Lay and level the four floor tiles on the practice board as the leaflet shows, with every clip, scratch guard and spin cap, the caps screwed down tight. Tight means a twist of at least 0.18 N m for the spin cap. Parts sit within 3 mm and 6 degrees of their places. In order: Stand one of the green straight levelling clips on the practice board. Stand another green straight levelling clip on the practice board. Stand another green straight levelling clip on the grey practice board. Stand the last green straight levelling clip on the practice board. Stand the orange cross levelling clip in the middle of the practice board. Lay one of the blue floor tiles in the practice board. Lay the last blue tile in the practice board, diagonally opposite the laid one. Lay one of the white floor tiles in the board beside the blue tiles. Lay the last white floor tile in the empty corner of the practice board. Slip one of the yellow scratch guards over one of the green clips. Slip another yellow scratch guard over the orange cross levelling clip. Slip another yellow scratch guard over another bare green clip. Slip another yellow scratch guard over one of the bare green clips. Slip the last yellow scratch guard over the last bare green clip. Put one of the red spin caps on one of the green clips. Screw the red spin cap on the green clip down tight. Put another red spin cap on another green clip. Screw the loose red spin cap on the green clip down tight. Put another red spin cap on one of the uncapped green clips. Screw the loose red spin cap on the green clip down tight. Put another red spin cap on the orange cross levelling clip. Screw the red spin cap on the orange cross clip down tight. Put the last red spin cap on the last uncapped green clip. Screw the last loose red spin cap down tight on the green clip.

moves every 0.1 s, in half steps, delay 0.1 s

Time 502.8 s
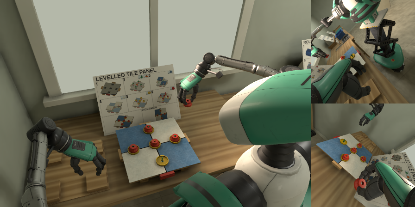C537 R537658461500600500413500450022t515526624i523562625m506565625r490543556l478542551e629612435 L443661365500600500401500486042t515482624i524425626m506425625r490460566l479461560e451614290

R480500459500460500500
R480500459500462500500e469498504
R482500458500462500500e467494504
R482498458500462500500
R482500460500462500500
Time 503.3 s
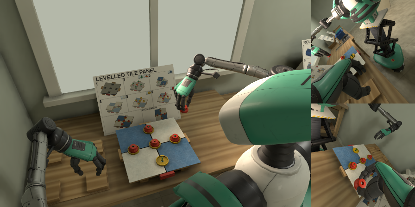C537 R532658450499600500436500423022t515526624i523562625m506565625r490543556l478542551e620611436 L443661365500600500401500486042t515482624i524425626m506425625r490460566l479461560e451614290

R482500460500462498500
R480498459500462500500
R480500459500462500500
R482500458498462500500
R482498458498462500500e456494497
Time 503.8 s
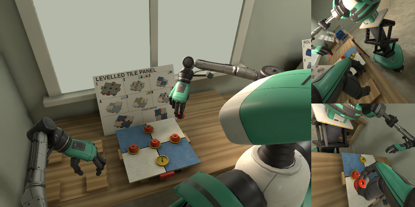C537 R527658440500600500467500406022t515526624i523562625m506565625r490543556l478542551e610612436 L443661365500600500401500486042t515482624i524425626m506425625r490460566l479461560e451614290

R482500458500462500500
R480500459500462500500
R480500459500462498500
R482498460500460498500
R482500458500460500500i500495498m499493497
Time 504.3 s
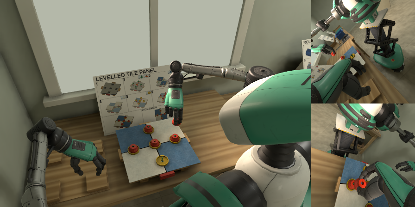C537 R522658429500600500502500400022t515526624i523562625m506565625r490543556l478542551e598612434 L443661365500600500401500486042t515482624i524425626m506425625r490460566l479461560e451614290

R482502458500462500500e458496487
R482504458500462500500e458492486
R482506460500462500500
R480512459500462500500
R480514459500462500500
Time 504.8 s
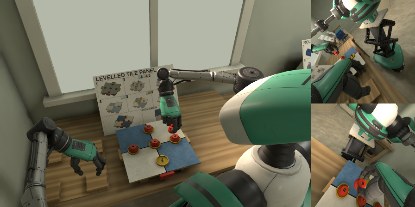C537 R517660418500600500536500407022t515526624i524562625m505565625r490543556l478542551e586612430 L443661365500600500401500486042t515482624i524425626m506425625r490460566l479461560e451614290

R480518457500462500500
R482520458500462500500
R482520458500462500500
R482520458500462500500e456502475
R480522459500462500500e457498471
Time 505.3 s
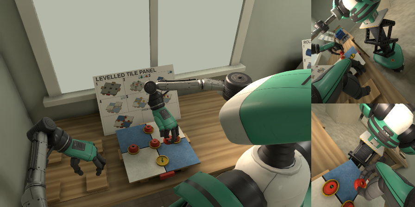C537 R512665407500600500566500425022t515526624i524562625m505565625r490543556l478542551e575614425 L443661365500600500401500486042t515482624i524425626m506425625r490460566l479461560e451614290

R482522460500460500500e457504471
R482522458500460500500e459504469
R482524460502462500500e462500468
R484516466502468500500e467498471
R489512473500476500500e474500476
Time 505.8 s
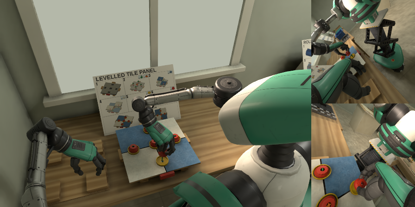C537 R508671397500600500587500451022t515526624i524562625m505565625r490543556l478542551e564614416 L443661365500600500401500486042t515482624i524425626m506425625r490460566l479461560e451614290

R495508485e488506489
R499502496500496500500e498504498
hold
hold
R502502502500500502500
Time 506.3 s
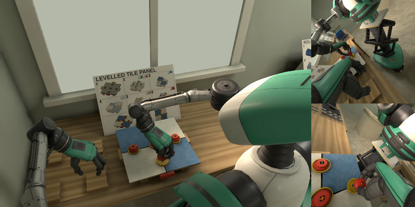C537 R507672395500600500590500457022t515526624i524562625m505565625r490543556l478542551e563615415 L443661365500600500401500486042t515482624i524425626m506425625r490460566l479461560e451615290

R505506505502500502500
R505512505
R502516502
R500516500
R500516500
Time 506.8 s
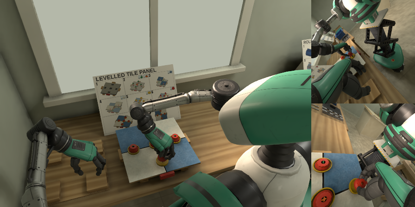C537 R507675396499600500590501457022t515526624i524562625m505565625r490543556l478542551e563616416 L443661365500600500401500486042t515482624i524425626m506425625r490460566l479461560e451615290

R500514500
R500510500
R500506500e500514500
Re502516500
R500502500
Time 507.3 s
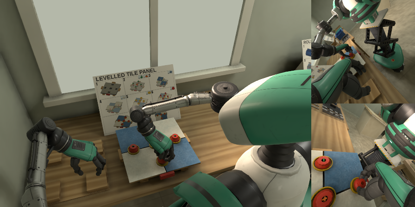C537 R507677396499600500590501457022t515526624i524562625m505565625r490543556l478542551e563619416 L443661365500600500401500486042t515482624i524425626m506425625r490460566l479461560e451614290

hold
hold
R500502500
R500502500500508500500t500514497i498494499
R500502498500546500500t500517496i498493498m501491497
R500504498500588502500e545512540
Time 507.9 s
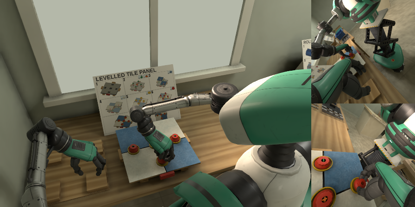C537 R507677396500600501588501452022t515526624i524561625m505565625r490543556l478542551e565620417 L443661365500600500401500486042t515482624i524425626m506425625r490460566l479461560e451614290

R500504500500610502500t501517495
R500504500500616500500e581510555
R500504500500616500500
R498504502500616502500e598498548
R498504502500616502500
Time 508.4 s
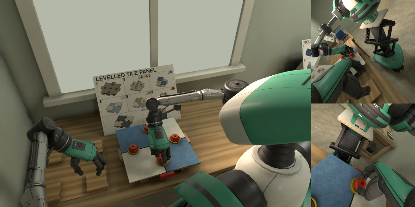C537 R507677395500600501509501400022t514526624i524561625m507565625r490543556l478542551e585622430 L443661365500600500401500486042t515482624i524425626m506425625r490460566l479461560e451614290

R499504504500616502500e593478533
R499506504500608502500
R499504504500602502500e561442512
R499504504500592500500
R501504504500580500500t503517496e518424493
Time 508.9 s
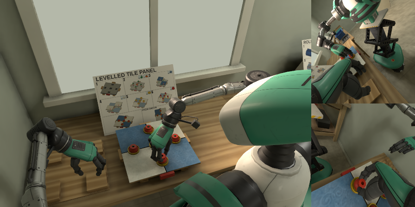C537 R507677395501600501423501436022t514526624i524561625m507565625r490543556l478542551e603611435 L443661365500600500401500486042t515482624i524425626m506425625r490460566l479461560e451615290

R501504504500572500500
R502506502500572500500e501472494
R502506500500576500500e501520504
R502504502500580500500
R501504504502590500500
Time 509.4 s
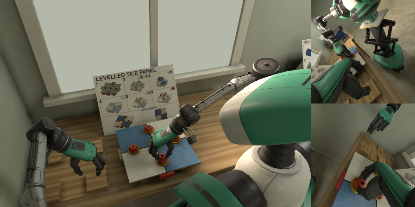C537 R507678395500600499400500498022t515526624i524562625m507565625r490543556l478542551e603606434 L443661365500600500401500486042t515482624i524425626m506425625r490460566l479461560e451614290

R502504502502604498500
R502504502500614500500
R502504502500616500500e406512471
R504504501500616498500
R504504501502616498500e405518457
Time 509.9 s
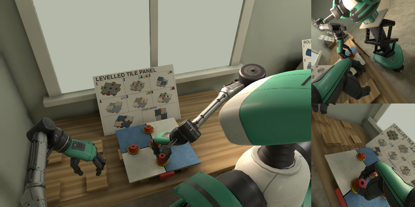C537 R506678396500600499441501580022t516527624i524562625m507565625r490543556l478542551e583609429 L443661365500600500401500486042t515482624i524425626m506425625r490460566l479461560e451614290

R504504499502616498500e412522452
R504504499500616498500e419498445
R504502499500614498500e434498450
R504502499500614500500
R504502499500590500500
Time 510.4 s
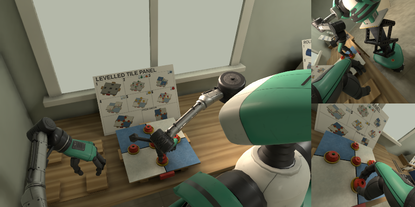C537 R507678396499600500539501592022t516526625i524562625m507565625r490543556l478542551e565613417 L443661365500600500401500486042t515482624i524425626m506425625r490460566l479461560e451614290

R502502498500548498500
hold
hold
Rt500517495
R502502500498496500500t500509498i499496499m499495498
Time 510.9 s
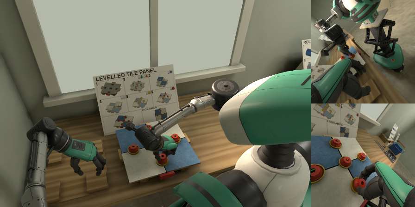C537 R507678396500600500566500575022t516526625i524562625m507565625r490543556l478542551e563615415 L443661365500600500401500486042t515482624i524425626m506425625r490460566l479461560e451614290

R502502500498492500500t500500501i500499500m500499500
R502502498500484500500t500499500i500501500m500501500
R502502498500472500500t500499500i500502500m501502500
R500502500500450500500t500499499i500503500m500503500e521498518
R500500502500420500500t500498499i500503500m500503500
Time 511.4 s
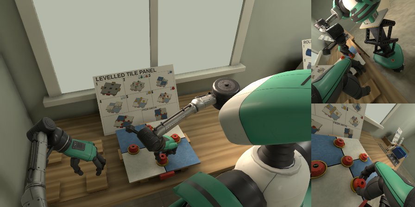C537 R507678396500600500552500585026t516524625i524564625m507566625r490543556l478542551e565614417 L443661365500600500401500486042t515482624i524425626m506425625r490460566l479461560e451614290

R498500500500398500500t499495499i500508500m500505500r500500503l501498502
R500498500500390500500m500505500r500499504l500499503
R500498500500390500500t499498500r500498507l501498506e571468543
R500498500500390500500t499501500l500499504
R500500500500390500500r500500503e590476540
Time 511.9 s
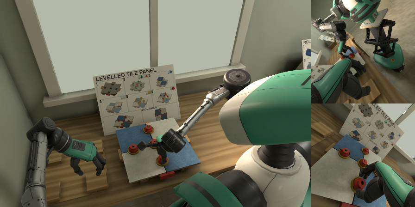C537 R507678396501600500463501593038t515519624i524572625m507572625r490541562l478540556e581608427 L443661365500600500401500486042t515482624i524425626m506425625r490460566l479461560e451614290

R500500500498392500500r500500502l500500502
R500498500498392500500r500500502e588492528
R500498498498390500500
R500498500498398502500r500500502l501500501e563492513
R500498502498412502500
